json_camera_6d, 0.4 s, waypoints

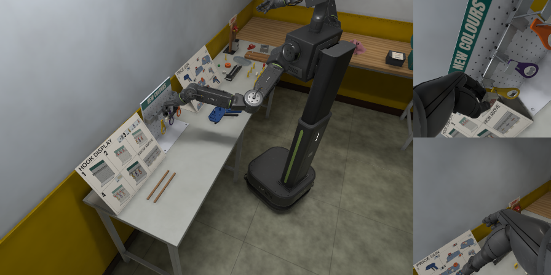R 329 -764 1628, -79 59 18, -30 -62 73, 81, tips 13 -10 103, 18 89 104, 3 90 105, -11 90 102, -24 88 86. L -199 -111 1416, -28 87 40, 89 39 -23, 5, tips 13 -31 104, 19 -48 105, 6 -49 104, -9 -36 48, -19 -35 43. Base. Camera 1154, 0 -71 -70
{"right": {"position": [0.329, -0.764, 1.628], "rotation": [-0.540, -0.523, -0.660, -0.297, -0.615, 0.730], "gripper": 0.081, "thumb": [0.013, -0.010, 0.103], "index": [0.018, 0.089, 0.104], "middle": [0.003, 0.090, 0.105], "ring": [-0.011, 0.090, 0.102], "little": [-0.024, 0.088, 0.086]}, "left": {"position": [-0.199, -0.111, 1.416], "rotation": [0.360, -0.293, 0.886, 0.891, 0.388, -0.234], "gripper": 0.005, "thumb": [0.013, -0.031, 0.104], "index": [0.019, -0.048, 0.105], "middle": [0.006, -0.049, 0.104], "ring": [-0.009, -0.036, 0.048], "little": [-0.019, -0.035, 0.043]}, "base": [0.000, 0.000, 0.000]}

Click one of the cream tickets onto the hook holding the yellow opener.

{"right": {"position": [0.329, -0.764, 1.628], "rotation": [-0.539, -0.523, -0.660, -0.297, -0.616, 0.730], "gripper": 0.081, "thumb": [0.013, -0.010, 0.103], "index": [0.018, 0.089, 0.104], "middle": [0.003, 0.090, 0.105], "ring": [-0.011, 0.090, 0.102], "little": [-0.024, 0.088, 0.086]}, "left": {"position": [-0.199, -0.102, 1.425], "rotation": [0.355, -0.283, 0.891, 0.891, 0.392, -0.231], "gripper": 0.000, "thumb": [0.019, -0.069, 0.079], "index": [0.016, -0.025, 0.093], "middle": [0.004, -0.031, 0.094], "ring": [-0.009, -0.037, 0.047], "little": [-0.018, -0.034, 0.043]}, "base": [0.000, 0.000, 0.000]}
